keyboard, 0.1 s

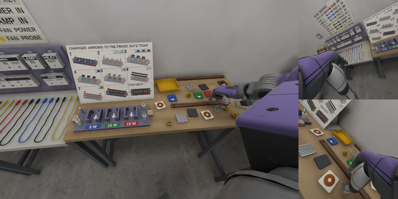R 328 442 357, 0 100 1, -45 0 89, 17, tips 15 24 124, 15 69 126, 6 44 74, -10 40 66. L -389 124 -134, 0 100 0, 53 0 -85, 96, tips 15 12 123, 21 -106 124, 4 -106 125, -13 -107 122. Base. Head -32 49. Camera 502, 0 75 66, 100 0 0

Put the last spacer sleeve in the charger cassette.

R> d10 q1
